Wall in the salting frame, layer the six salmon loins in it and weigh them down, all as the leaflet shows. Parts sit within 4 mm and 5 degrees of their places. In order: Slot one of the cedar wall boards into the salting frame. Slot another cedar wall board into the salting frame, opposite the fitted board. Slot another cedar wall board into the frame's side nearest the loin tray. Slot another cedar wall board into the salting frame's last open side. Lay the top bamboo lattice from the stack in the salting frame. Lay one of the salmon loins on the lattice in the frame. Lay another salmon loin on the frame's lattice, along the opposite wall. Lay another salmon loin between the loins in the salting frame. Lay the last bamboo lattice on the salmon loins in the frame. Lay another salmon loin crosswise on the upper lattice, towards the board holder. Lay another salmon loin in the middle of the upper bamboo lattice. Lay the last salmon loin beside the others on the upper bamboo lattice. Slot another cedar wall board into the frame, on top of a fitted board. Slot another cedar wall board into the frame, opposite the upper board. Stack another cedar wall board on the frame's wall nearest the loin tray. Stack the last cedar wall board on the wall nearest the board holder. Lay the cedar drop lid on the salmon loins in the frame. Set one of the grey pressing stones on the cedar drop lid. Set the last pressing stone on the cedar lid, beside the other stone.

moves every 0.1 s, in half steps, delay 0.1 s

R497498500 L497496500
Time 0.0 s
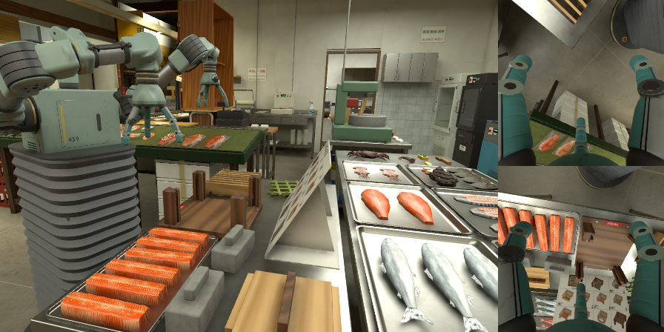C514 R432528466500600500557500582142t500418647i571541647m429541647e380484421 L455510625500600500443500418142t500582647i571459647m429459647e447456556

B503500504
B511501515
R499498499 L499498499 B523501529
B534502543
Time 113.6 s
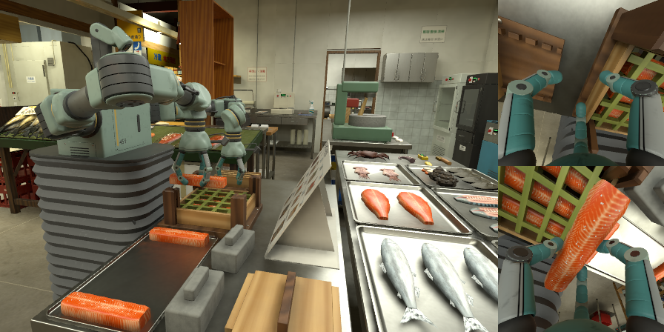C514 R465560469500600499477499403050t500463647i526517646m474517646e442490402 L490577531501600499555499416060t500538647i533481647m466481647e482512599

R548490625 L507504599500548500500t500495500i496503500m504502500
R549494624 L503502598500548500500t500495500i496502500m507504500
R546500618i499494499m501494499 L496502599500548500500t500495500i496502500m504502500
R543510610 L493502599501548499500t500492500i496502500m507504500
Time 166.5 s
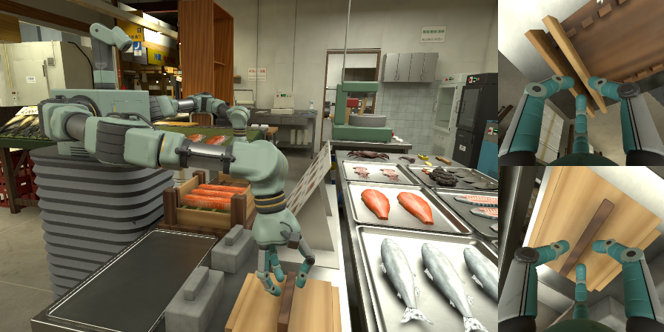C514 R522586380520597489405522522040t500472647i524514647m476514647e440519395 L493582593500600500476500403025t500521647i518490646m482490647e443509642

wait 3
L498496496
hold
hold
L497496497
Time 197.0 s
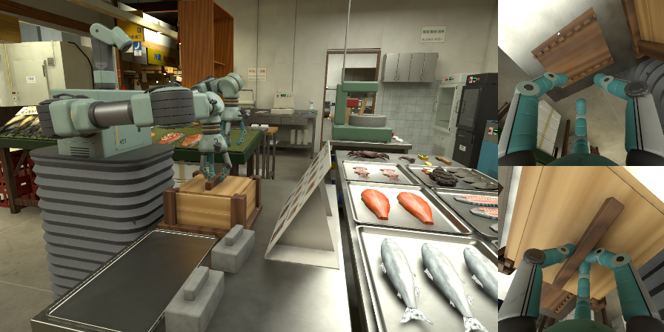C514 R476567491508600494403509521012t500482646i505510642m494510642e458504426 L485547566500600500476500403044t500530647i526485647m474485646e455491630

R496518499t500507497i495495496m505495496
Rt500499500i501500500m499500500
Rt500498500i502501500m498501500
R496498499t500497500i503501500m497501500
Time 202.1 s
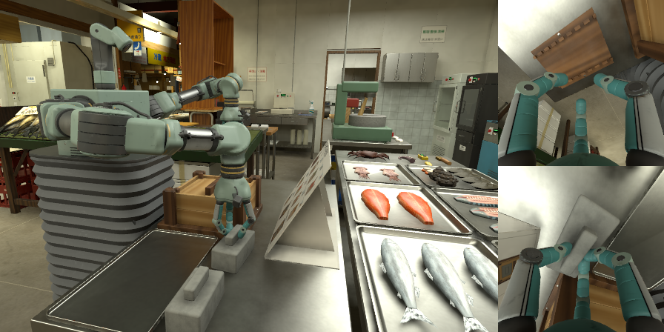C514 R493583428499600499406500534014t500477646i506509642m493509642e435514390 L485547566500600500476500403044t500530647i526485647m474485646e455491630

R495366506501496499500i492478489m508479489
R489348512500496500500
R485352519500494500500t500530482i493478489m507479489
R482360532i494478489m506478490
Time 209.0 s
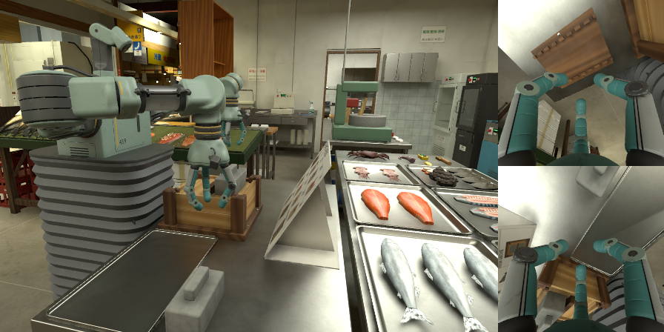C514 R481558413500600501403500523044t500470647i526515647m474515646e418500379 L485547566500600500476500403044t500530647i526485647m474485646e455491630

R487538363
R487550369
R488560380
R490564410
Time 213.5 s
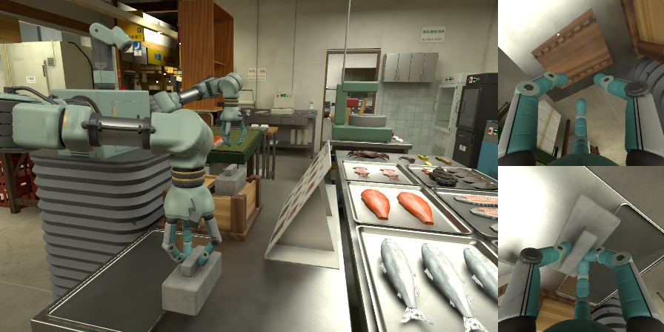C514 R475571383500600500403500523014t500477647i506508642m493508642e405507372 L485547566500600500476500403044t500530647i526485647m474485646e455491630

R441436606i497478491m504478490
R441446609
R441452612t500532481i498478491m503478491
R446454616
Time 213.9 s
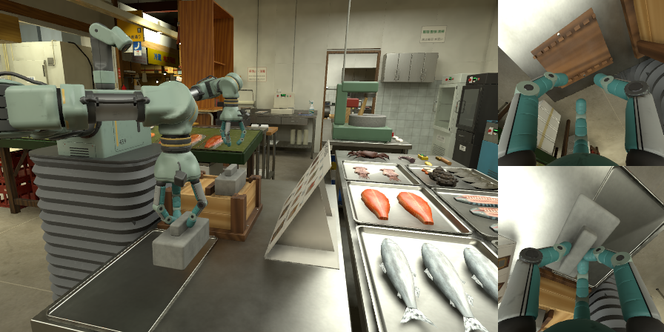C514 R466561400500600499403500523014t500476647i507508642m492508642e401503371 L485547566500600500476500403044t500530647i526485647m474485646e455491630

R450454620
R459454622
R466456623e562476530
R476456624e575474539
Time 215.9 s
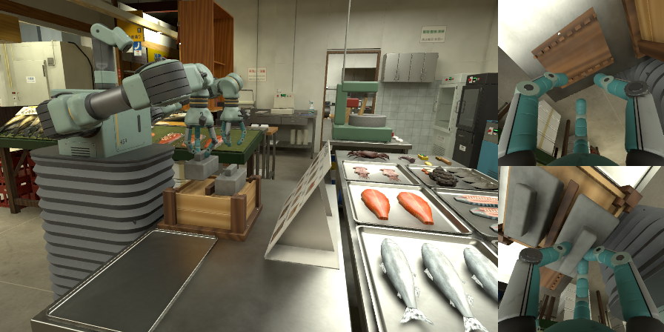C514 R463546495500600500403500524014t500476647i507508643m492508643e455491425 L485547567500600500476500403044t500530647i526485647m474485646e455491630

hold
hold
hold
hold
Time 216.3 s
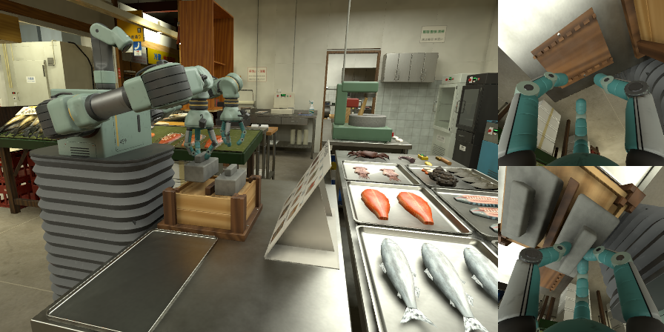C514 R463547495500600500403500524014t500476647i507508643m492508643e456492425 L485547566500600500476500403044t500530647i526485647m474485646e455491630

hold
R497488494
hold
hold
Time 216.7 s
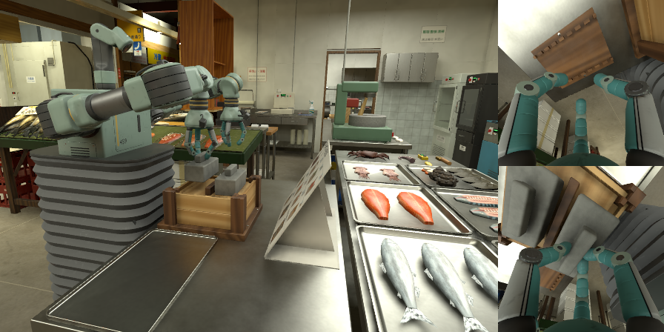C514 R463547495500600500403500524014t500476647i507508643m492508643e456492425 L485547566500600500476500403044t500530647i526485647m474485646e455491630

hold
hold
R492500500503498497500
R489512501506498497500
R489528501
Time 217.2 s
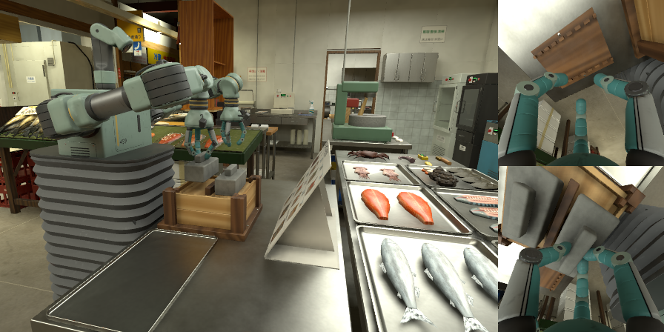C514 R463547494500600500403500523014t500476647i507508643m492508643e455492425 L485547566500600500476500403044t500530647i526485647m474485646e455491630

R493536499
R496534499
R496532499t500526486i497486495m504486494
R496516499t500509496i499496498m501496498
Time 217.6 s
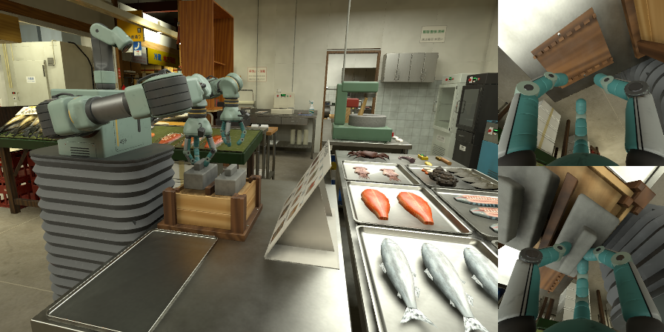C514 R462554494501600502403500523014t500476647i507508643m492508643e456498423 L485547566500600500476500403044t500530647i526485647m474485646e455491630

Rt500499500i501500500m499500500
R494500497t500498500i502501500m498501500
Rt500497500i504501500m497501500
Rt500497499i505502500m496502500
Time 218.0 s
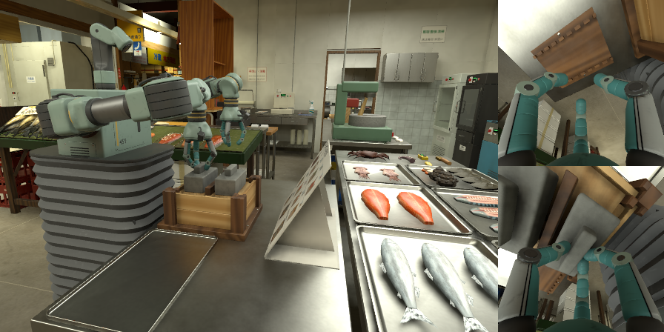C514 R462556495501600502403501523018t500474647i507509643m491509643e457499423 L485547566500600500476500403044t500530647i526485647m474485646e455491630

Rt500495499i513504502m489504502
Rt500496500i513504503m488504503
Rt500501500i511503503m490503503
Ri506502502m494502502
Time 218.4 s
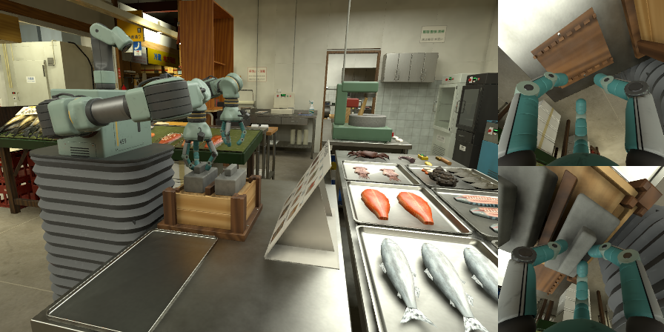C514 R461556495501600502403500523034t500469646i518512644m482512644e457500423 L485547566500600500476500403044t500530647i526485647m474485646e455491630

Rm496501501
Ri502500501
hold
hold
R496478499
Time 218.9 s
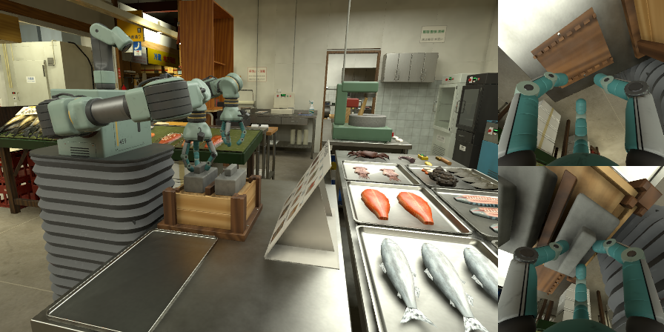C514 R461556495501600502403500523041t500471646i524514646m476514646e457500423 L485547566500600500476500403044t500530647i526485647m474485646e455491630

R497460497
R495450487
R493456472i501501500
R487468440
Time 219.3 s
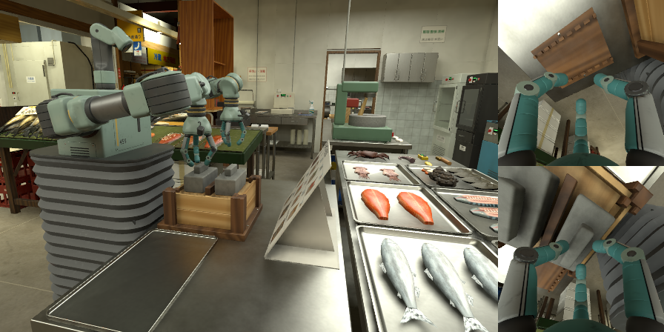C514 R461551494501600502403500523041t500471646i524514647m476514646e456496423 L485547566500600500476500403044t500530647i526485647m474485646e455491630

R482478407
R479486381
R476490367499500501500t500499500m499501500
R477492362
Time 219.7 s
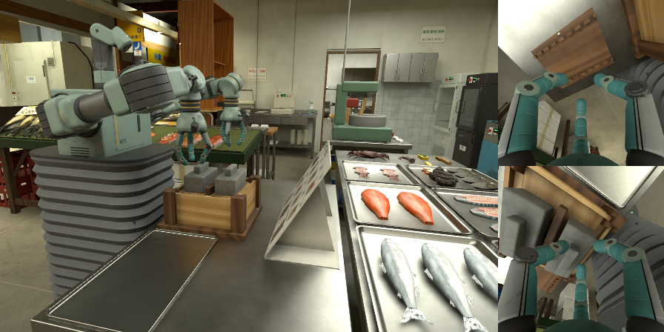C514 R459547479501600502403501523042t500471646i525515647m476514646e449494411 L485547566500600500476500403044t500530647i526485647m474485646e455491630

R474494362
R475494364497498500500
R475494364t500499500i501500500m499500500
R475494361497500500500
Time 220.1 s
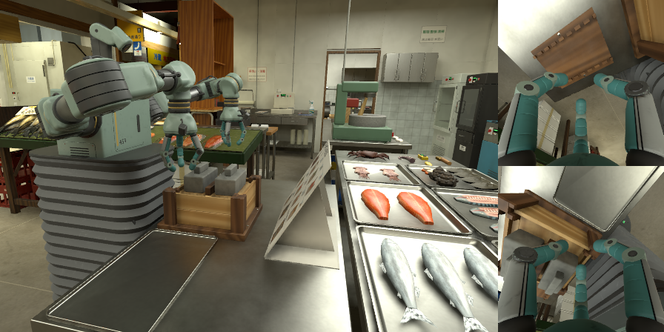C514 R455547456501600502402500522043t500470646i525515647m475515646e433494392 L485547566500600500476500403044t500530647i526485647m474485646e455491630

R475494361
R475496364
R477498371497500500500
R480502392
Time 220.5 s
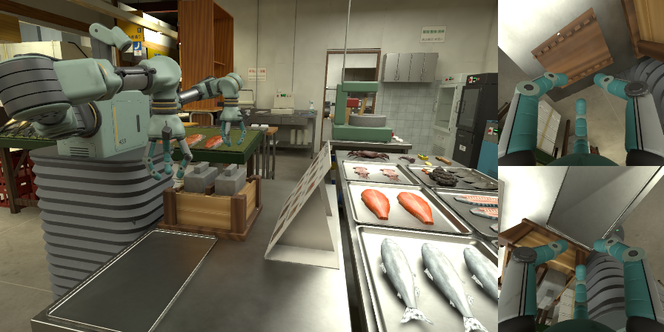C514 R451546433501600501403500522044t500470646i526515647m474515646e413495377 L485547566500600500476500403044t500530647i526485647m474485646e455491630

R485506419
R491504454
R496502480
hold
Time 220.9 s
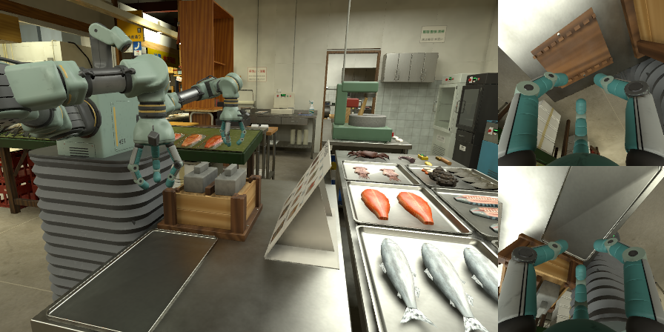C514 R449547420500600501403500522044t500470646i526515647m474515646e400497371 L485547566500600500476500403044t500530647i526485647m474485646e455491630

hold
hold
hold
hold
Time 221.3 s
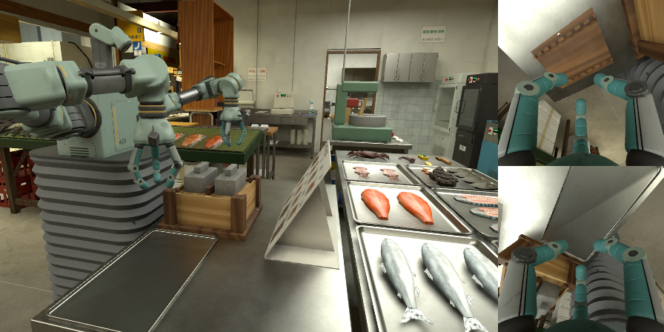C514 R449547420500600500403500522044t500470646i526515647m474515646e399498371 L485547566500600500476500403044t500530647i526485647m474485646e455491630

hold
R499498501
hold
hold
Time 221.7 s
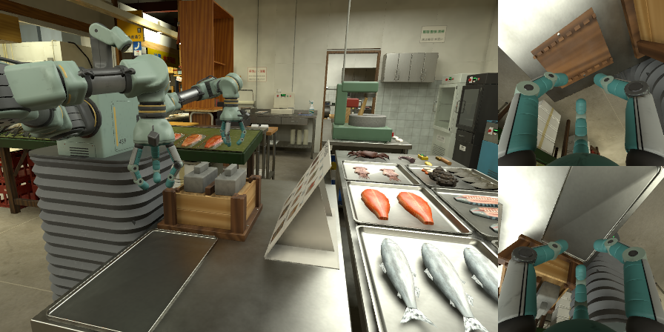C514 R449547420500600500403500522044t500470646i526515647m474515646e399497371 L485547566500600500476500403044t500530647i526485647m474485646e455491630

hold
hold
hold
hold
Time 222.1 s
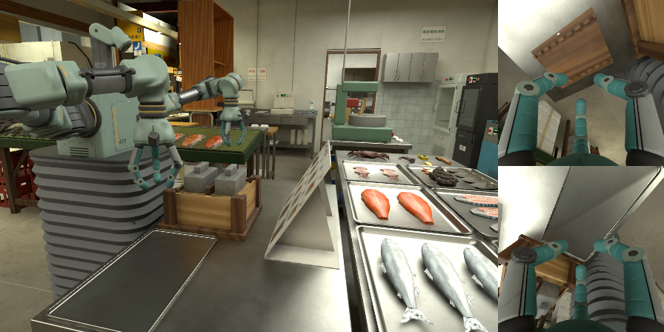C514 R449547420500600500403500522044t500470646i526515647m474515646e400497371 L485547566500600500476500403044t500530647i526485647m474485646e455491630

done
